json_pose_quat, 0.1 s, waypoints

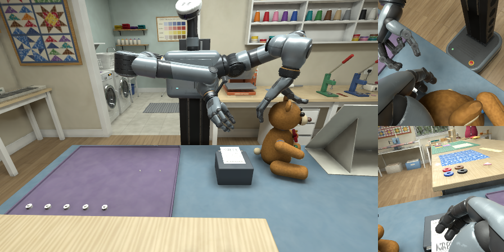R 400 189 161, 20 69 -70, 95 -30 -2, 49, tips 17 14 124, 27 79 124, 6 79 125, -13 40 66. L 411 377 222, 7 47 -88, 17 86 47, 96, tips 17 33 109, 31 -125 110, 6 -126 112, -20 -126 109. Base. Camera 1102 101 469, -90 -11 -42, -11 99 -2
{"right": {"position": [0.400, 0.189, 0.161], "rotation": [0.235, -0.745, -0.543, -0.309], "gripper": 0.049, "thumb": [0.017, 0.014, 0.124], "index": [0.027, 0.079, 0.124], "middle": [0.006, 0.079, 0.125], "ring": [-0.013, 0.040, 0.066]}, "left": {"position": [0.411, 0.377, 0.222], "rotation": [0.012, 0.091, 0.965, 0.245], "gripper": 0.096, "thumb": [0.017, 0.033, 0.109], "index": [0.031, -0.125, 0.110], "middle": [0.006, -0.126, 0.112], "ring": [-0.020, -0.126, 0.109]}, "base": [0.000, 0.000, 0.000]}

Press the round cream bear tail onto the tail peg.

{"right": {"position": [0.400, 0.190, 0.161], "rotation": [0.237, -0.744, -0.543, -0.310], "thumb": [0.017, 0.013, 0.124], "index": [0.026, 0.079, 0.124], "middle": [0.006, 0.080, 0.124], "ring": [-0.013, 0.040, 0.067]}, "left": {"rotation": [0.009, 0.092, 0.967, 0.238], "thumb": [0.017, 0.032, 0.109], "middle": [0.006, -0.127, 0.112], "ring": [-0.020, -0.126, 0.108]}, "base": [0.000, 0.000, -0.001]}
